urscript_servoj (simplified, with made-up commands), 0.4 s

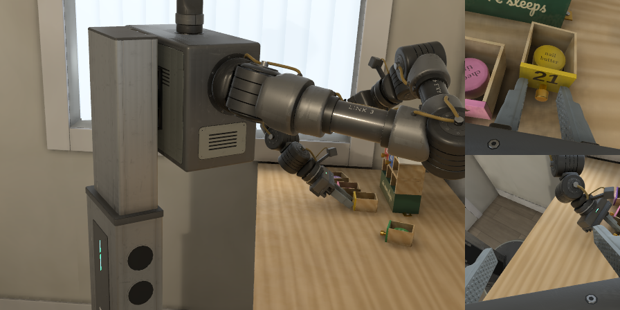R joints 74 59 -49 130 -65 32 -102, 391 -177 329, -10 78 -62, 99 12 -1, 110. L joints 75 15 -125 96 6 -44 -82, 575 -25 19, 64 -51 -58, -62 -79 0, 34. Torso joints 713. Base. Camera -557 -1207 693, 49 81 -32, 86 -51 4
right: servoj([1.2919, 1.0337, -0.8580, 2.2632, -1.1358, 0.5542, -1.7771])
right: rq_move(0)
left: servoj([1.3008, 0.2562, -2.1785, 1.6721, 0.1014, -0.7668, -1.4248])
left: rq_move(176)
set_torso([0.713])
set_base([0.000, 0.000, 0.0000])

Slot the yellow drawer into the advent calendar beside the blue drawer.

right: servoj([1.2914, 1.0339, -0.8583, 2.2623, -1.1360, 0.5544, -1.7785])
left: servoj([1.3022, 0.2567, -2.1812, 1.6695, 0.1040, -0.7563, -1.4295])
left: rq_move(255)
set_base([0.000, 0.000, 0.0001])
